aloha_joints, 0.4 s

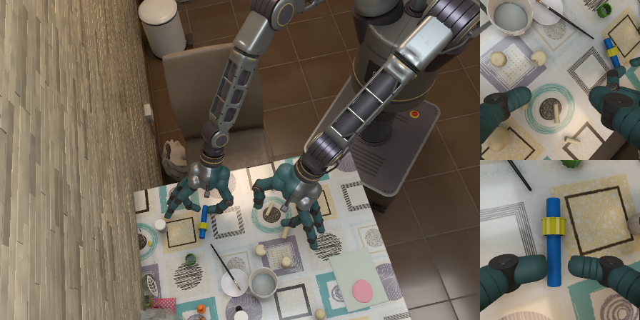R joints 8 66 -12 68 13 12 31, 991 -325 55, 52 6 -86, 47 -85 22, 22, tips 0 -29 207, 37 127 231, 0 22 210, -37 127 231. L joints -19 55 -10 79 0 26 105, 918 -56 256, 38 -26 -89, 3 -96 29, 75, tips 0 53 232, 37 -164 207, 0 -50 235, -37 -164 207. Torso joints 156. Camera 1369 235 1669, -35 -31 -89, -55 83 -7
[-0.324, 0.958, -0.182, 1.370, -0.005, 0.451, 1.841, 0.37, 0.000, 0.053, 0.232, 0.037, -0.164, 0.207, 0.000, -0.050, 0.235, -0.037, -0.164, 0.207, 0.135, 1.160, -0.217, 1.190, 0.235, 0.212, 0.534, 0.11, 0.000, -0.029, 0.207, 0.037, 0.127, 0.231, 0.000, 0.022, 0.210, -0.037, 0.127, 0.231, 0.156]

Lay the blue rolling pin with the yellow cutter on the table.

[-0.325, 0.957, -0.184, 1.375, -0.006, 0.440, 1.841, 0.37, 0.000, 0.054, 0.232, 0.037, -0.164, 0.207, 0.000, -0.050, 0.235, -0.037, -0.164, 0.207, 0.072, 0.995, -0.252, 1.359, 0.234, 0.225, 0.551, 0.36, 0.000, -0.056, 0.232, 0.037, 0.162, 0.208, 0.000, 0.051, 0.235, -0.037, 0.162, 0.208, 0.156]
